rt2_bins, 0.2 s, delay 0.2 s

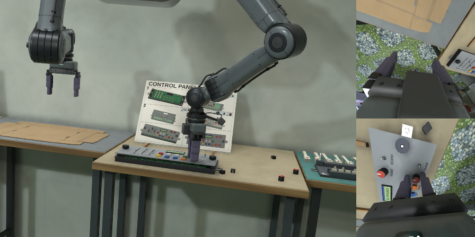R 109 -224 49, 0 0 -100, -96 -27 0, 28. L 253 300 216, 0 0 -100, 0 -100 0, 94. Base. Camera -1247 -235 401, 99 5 -16, 7 -99 8

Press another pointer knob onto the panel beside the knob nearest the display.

0 126 110 139 128 128 147 160 128 128 128 128 128 128 0 128 128 128
